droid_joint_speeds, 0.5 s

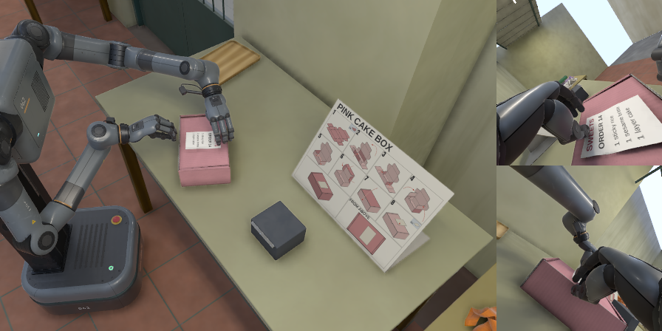R joints 4 22 -58 119 -55 -58 70, 476 27 96, 68 12 -73, 72 12 69, 4, tips 17 36 124, 24 57 125, 6 57 124, -13 56 121. L joints 47 32 -35 86 91 -55 -42, 638 -20 108, 11 -41 -91, -21 88 -42, 25, tips 17 -27 123, 25 -68 124, 6 -68 124, -14 -68 121. Torso joints 580. Base. Camera 637 -958 1107, 6 63 -77, 99 -10 0

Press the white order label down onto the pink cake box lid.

[0.00, 0.06, -0.01, -0.26, -0.22, 0.18, 0.36, 1.00, 0.000, 0.017, -0.004, -0.001, -0.010, -0.001, 0.000, -0.008, 0.000, 0.000, -0.003, 0.000, 0.00, 0.00, 0.00, 0.00, 0.00, 0.00, 0.00, 0.54, 0.000, 0.000, 0.000, 0.000, 0.000, 0.000, 0.000, 0.000, 0.000, 0.000, 0.000, 0.000, 0.000, 0.000, 0.000, 0.000]
